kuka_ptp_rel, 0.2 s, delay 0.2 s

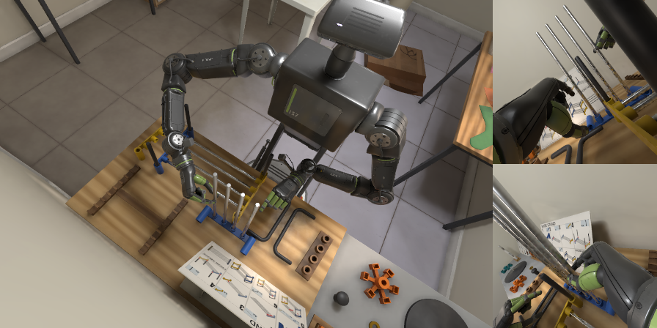R joints 46 62 -63 105 127 -27 9, 455 -116 226, -23 87 -44, 97 25 0, 0, tips 15 37 124, 16 58 125, 7 45 63, -10 43 56, -21 39 53. L joints -1 33 -71 124 -76 -64 86, 340 40 122, 75 -13 -64, -63 11 -77, 50, tips 15 -3 124, 15 -91 125, 7 -44 74, -10 -41 66, -21 -39 59. Torso joints 454. Base. Camera 682 55 1037, -43 -17 -89, -55 83 11

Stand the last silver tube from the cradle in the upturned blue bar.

R: PTP_REL {A1 -1.35, A2 0.27, A3 0.87, A4 0.53, A5 0.77, A6 0.52, A7 -1.48}
L: GRIP(49.4)
